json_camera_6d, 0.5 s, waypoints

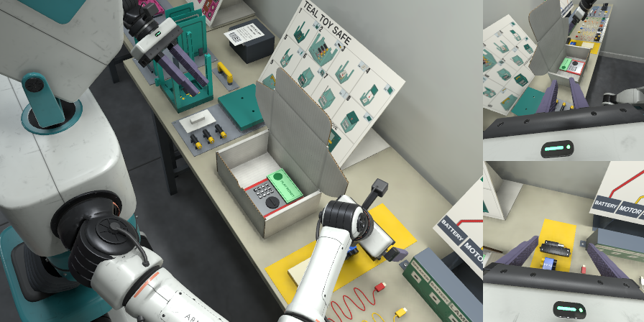R 311 160 1023, 51 22 83, 57 65 -51, 127. L -107 -185 1114, 67 70 23, -52 67 -54, 30. Base. Camera 1770, 1 -62 -78
{"right": {"position": [0.311, 0.160, 1.023], "rotation": [0.652, -0.730, -0.205, 0.565, 0.648, -0.511], "gripper": 0.127}, "left": {"position": [-0.107, -0.185, 1.114], "rotation": [0.530, -0.241, -0.813, -0.518, 0.667, -0.536], "gripper": 0.030}, "base": [0.000, 0.000, 0.000]}

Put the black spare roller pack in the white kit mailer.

{"right": {"position": [0.300, 0.191, 1.089], "rotation": [0.657, -0.726, -0.206, 0.559, 0.651, -0.513], "gripper": 0.127}, "left": {"position": [-0.107, -0.185, 1.114], "rotation": [0.530, -0.241, -0.813, -0.518, 0.667, -0.536], "gripper": 0.030}, "base": [0.000, 0.000, 0.000]}
